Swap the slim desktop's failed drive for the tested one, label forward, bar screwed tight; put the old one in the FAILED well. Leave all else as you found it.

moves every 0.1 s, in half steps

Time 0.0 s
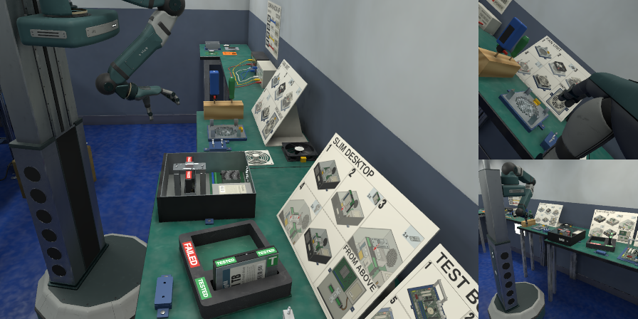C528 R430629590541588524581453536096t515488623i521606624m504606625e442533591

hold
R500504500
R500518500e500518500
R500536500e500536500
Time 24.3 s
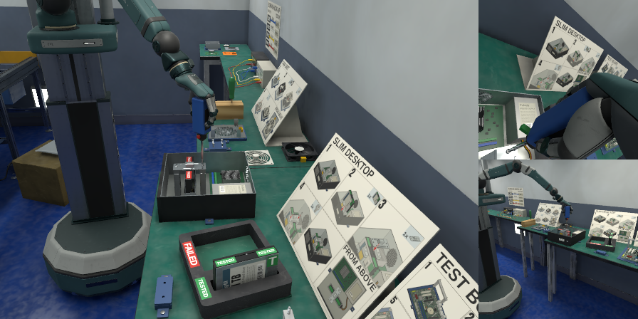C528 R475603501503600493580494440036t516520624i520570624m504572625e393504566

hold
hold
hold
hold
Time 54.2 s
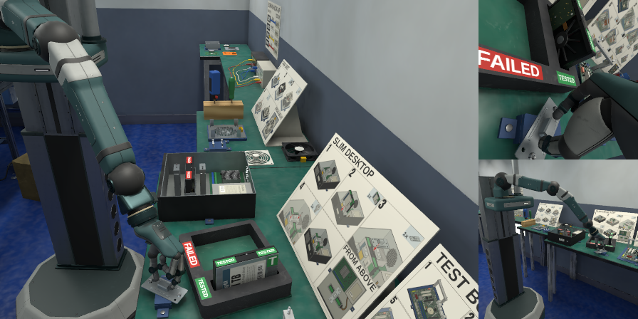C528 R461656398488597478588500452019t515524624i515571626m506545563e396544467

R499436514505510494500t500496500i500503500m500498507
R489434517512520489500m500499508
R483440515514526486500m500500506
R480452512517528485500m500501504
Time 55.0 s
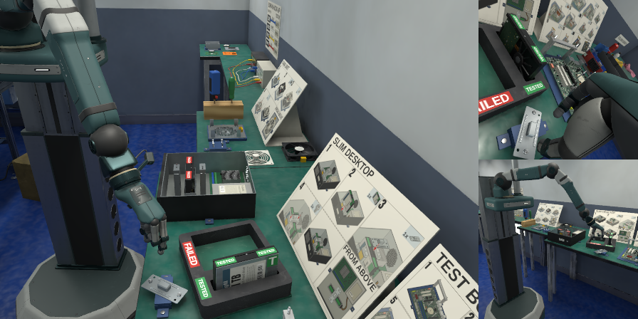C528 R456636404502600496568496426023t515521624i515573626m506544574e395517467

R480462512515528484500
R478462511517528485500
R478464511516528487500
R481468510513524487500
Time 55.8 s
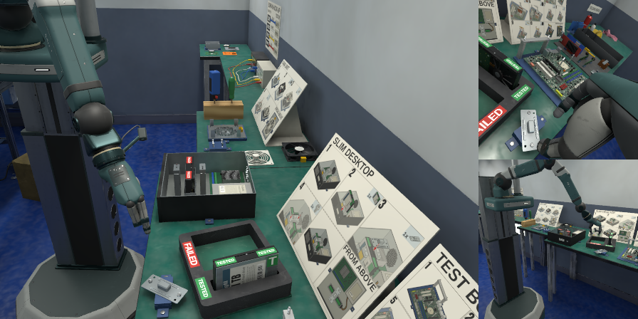C528 R450625408519598509542500409023t515521624i515573626m506544574e391503468

hold
hold
B503500502
B513500509
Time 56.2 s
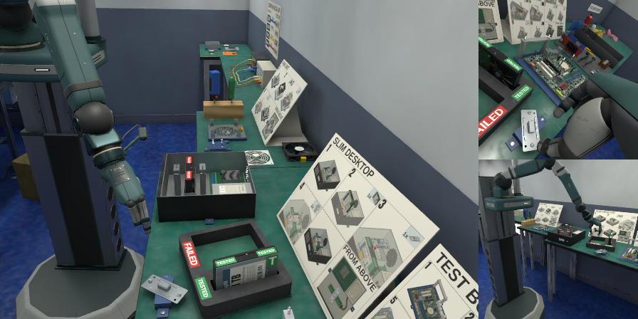C528 R451625409519598509543500410023t515521624i515573626m506544574e391503468

B527500518
B540501527
B551501533
B560502540
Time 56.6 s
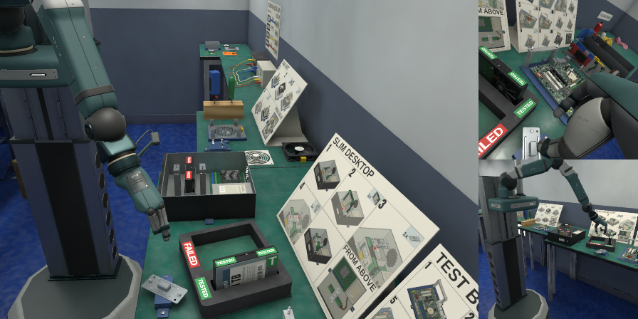C528 R462625401518598510550500414023t515521624i515573626m506544574e397503458

R501500501 B565502543
B566502546
B563502543
B557502541
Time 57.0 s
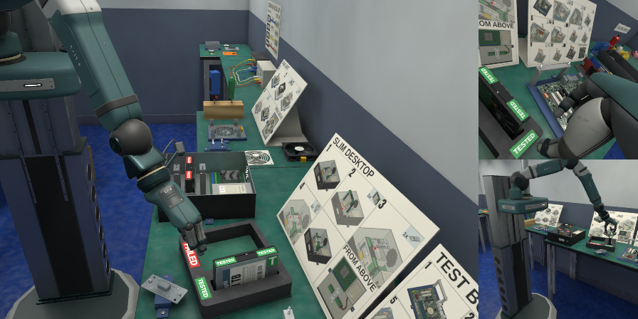C528 R481625391516598513561500421023t515521624i515573626m506544574e408503439

B548502535
B537501526
R498498501 B523500515
R497498500 B511500506
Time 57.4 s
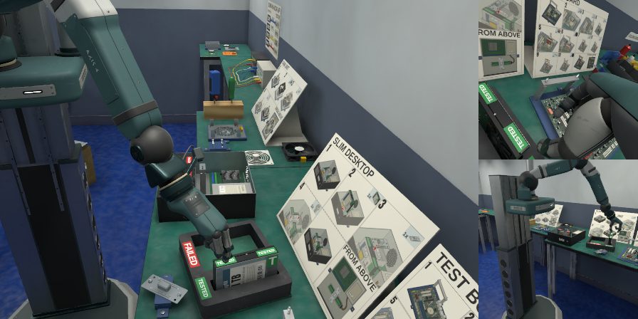C528 R491625387515598514566500425023t515521624i515573626m506544574e416503429

B509500508
B519500515
B533501525
R503504493 B545501531
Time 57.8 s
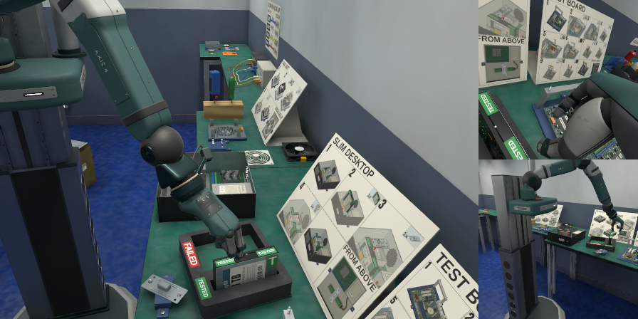C528 R498625386515598514570500428023t515521624i515573626m506544574e421503424

B554502537
R499500503 B562502542
R502500503 B566503546
B569503547
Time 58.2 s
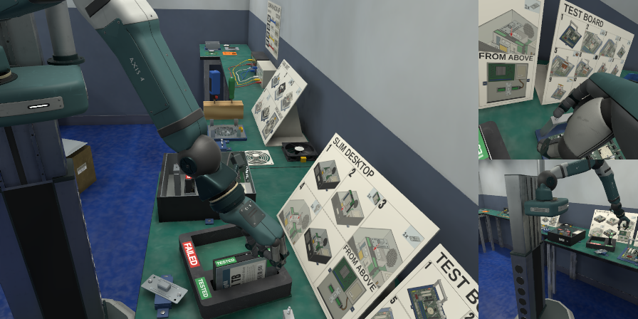C528 R517625381513598516578500437023t515521624i515573626m506544574e435503411

B567503546
B564503543
B557502539
B548502533
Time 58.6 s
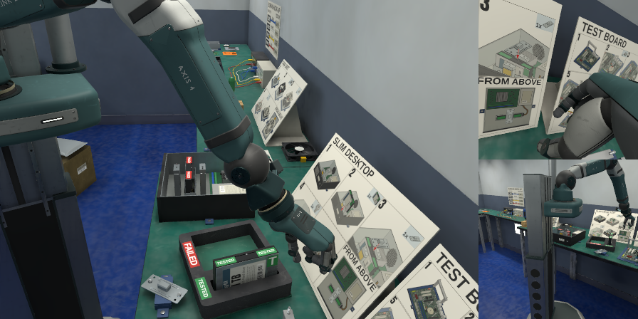C528 R537625379511598518585500447023t515521624i515573626m506544574e452503398

B537501525
R496498501 B525501517
R496498499
hold
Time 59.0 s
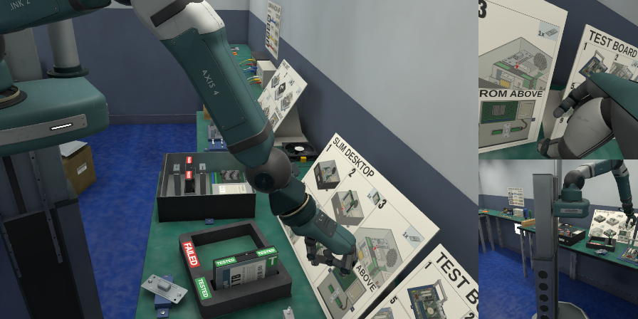C528 R544625377510598518587500450023t515521624i515573626m506544574e460503393

hold
hold
hold
hold
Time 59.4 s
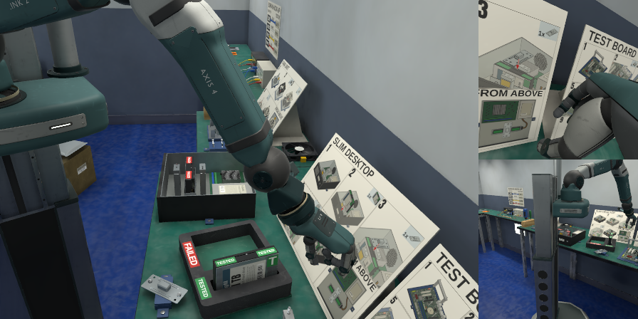C528 R543625378510598518587500450023t515521624i515573626m506544574e460503393

hold
B500500500
Rt500497501i500504501m500500504
Rt500488501i501513501m499502518
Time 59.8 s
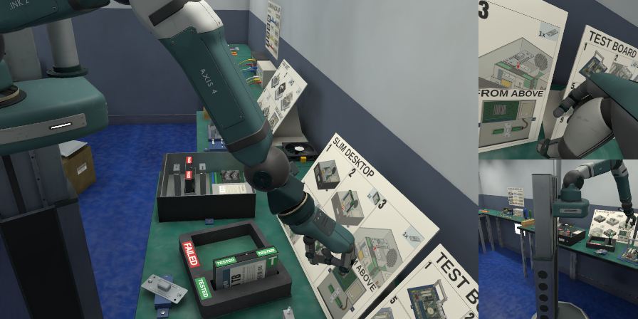C528 R543625378510598518587500450025t515519625i515575626m506543576e460503393

Rt500477501i504524501m498521541
Rt500472498i505526498m499553546
Rt500478498i506518498m501554532
Rt500487497i505509497m502540512
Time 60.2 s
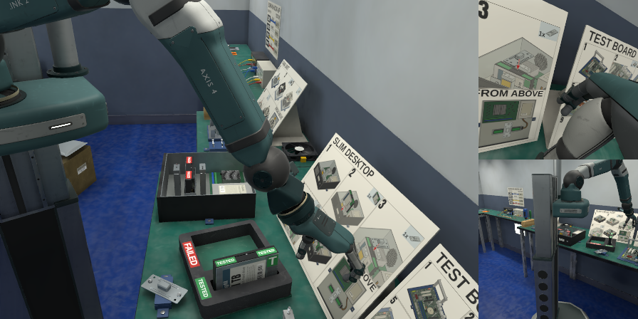C528 R543625378510598518587500450091t515491624i521601626m505592626e460503393

Rm502521500
hold
Ri501502500
R496500507t500514502i500486502m500490500
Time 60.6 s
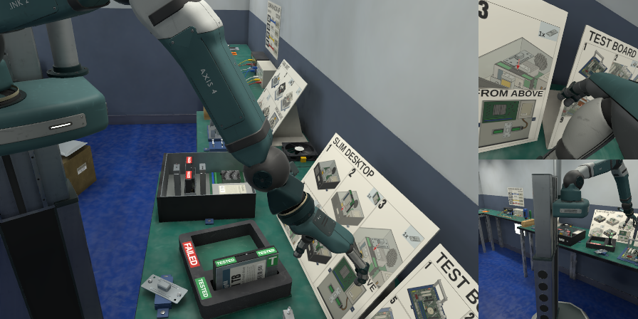C528 R543625378510598518587500450096t515488623i524606624m507606625e460503393

R483500530502498499500t500517501i500483501m500487500
R470500554503496497500t500516501i500486501m500488500
R460500578505494496500t500511500i500491500m500488500
R451502593505492496500t500513500i500488500m500488500
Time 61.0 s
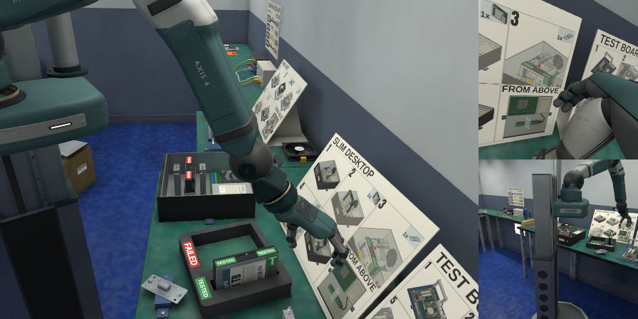C528 R537625390512597521588500453067t515507624i523587626m507589625e459500397

R449502598505492496500t500513500m500488500
R447502598507492496500t500511500i500490500m500488500
R445502599507490496500t500508500m500489500
R445500599507490496500t500502500i500495500m500495500
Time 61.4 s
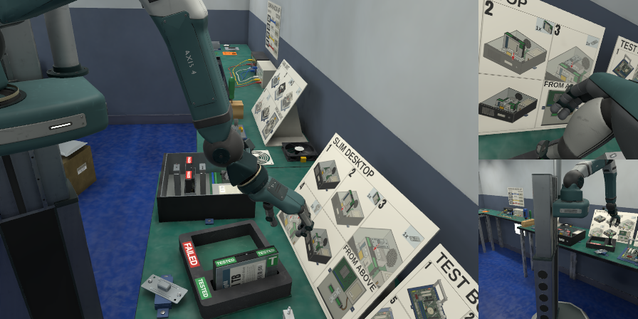C528 R526625410513596525591498459041t515519624i523576626m507575625e459495406

R442500597508488498500t500502500i500496500m500496500
R440502598508488498500m500499500
R438502597508488498500t501510498i500494499m500494499
R435502593508488498500t500502500i500498500m500499500
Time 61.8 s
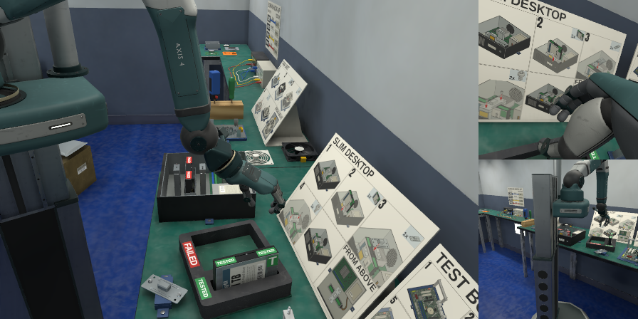C528 R514625429513594531594498466032t515524624i523570625m507571625e457492416

R432502592508486498500i501500500
R430502591508486498500i500502500
R429502589508486500500
R427502587508486500500
